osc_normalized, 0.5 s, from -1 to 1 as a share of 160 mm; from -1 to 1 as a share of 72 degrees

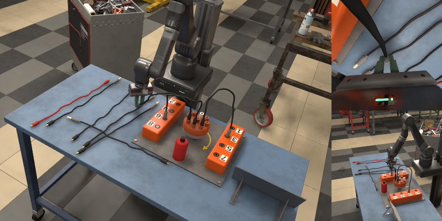R 444 -60 40, -3 -3 -100, 73 -68 0, 15. Base. Camera 1569 529 1028, -73 -29 -62, -46 88 14

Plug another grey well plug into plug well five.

[0.006, 0.001, 0.399, -0.026, 0.013, -0.035, 1.00, 0.000, 0.000, 0.000]
